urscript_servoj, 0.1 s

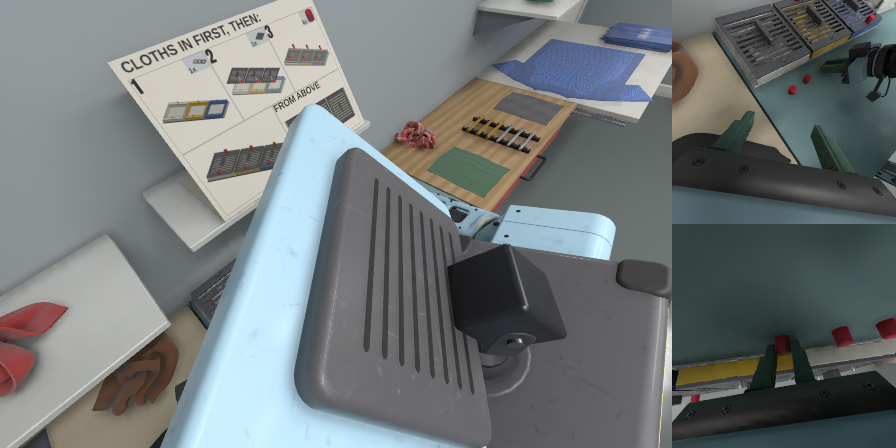R joints 93 26 -102 117 21 -85 -83, 485 -57 22, 68 4 -73, -8 100 -1, 21. L joints 93 77 -76 136 77 -48 9, 425 213 154, 40 -53 -75, -79 -61 1, 79. Torso joints 435. Base. Camera 130 160 821, 44 -48 -76, -80 -59 -9
servoj([1.6244, 0.4457, -1.7716, 2.0456, 0.3680, -1.4795, -1.4565]) # right
rq_move(207) # right
servoj([1.6232, 1.3370, -1.3290, 2.3678, 1.3475, -0.8383, 0.1491]) # left
rq_move(71) # left
set_torso([0.435])
set_base([0.000, 0.000, 0.0000])

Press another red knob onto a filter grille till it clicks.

rq_move(231) # right
